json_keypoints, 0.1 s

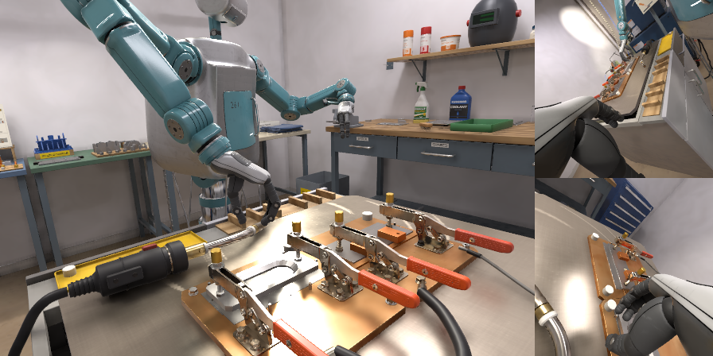R 390 -459 888, 0 0 -100, 97 25 0, 30, tips 15 24 124, 24 70 125, 6 70 125. L 424 284 954, 4 -17 -98, -24 96 -18, 96, tips 15 12 123, 21 -106 124, 4 -106 125. Base. Camera 671 -1003 1119, -40 88 -24, 92 40 -6
{"right": {"points": [389.4, -458.3, 1008.0, 365.5, -464.8, 887.9, 414.4, -452.4, 888.1], "thumb": [14.8, 24.2, 124.2], "index": [24.0, 69.6, 125.1], "middle": [6.3, 69.6, 124.8]}, "left": {"points": [418.9, 305.0, 1071.9, 410.2, 339.7, 943.5, 437.6, 228.8, 964.1], "thumb": [15.1, 12.0, 123.1], "index": [21.2, -105.6, 124.2], "middle": [4.1, -106.2, 125.3]}, "base": [0.0, 0.0, 0.000]}

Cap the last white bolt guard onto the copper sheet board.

{"right": {"points": [357.0, -471.7, 1015.4, 332.8, -478.5, 895.4, 381.1, -465.2, 895.4], "thumb": [15.0, 24.0, 124.2], "index": [23.9, 69.7, 125.1], "middle": [6.3, 69.7, 124.8]}, "left": {"points": [418.9, 304.9, 1071.9, 410.2, 339.7, 943.5, 437.5, 228.8, 964.0]}, "base": [0.1, 0.0, 0.000]}
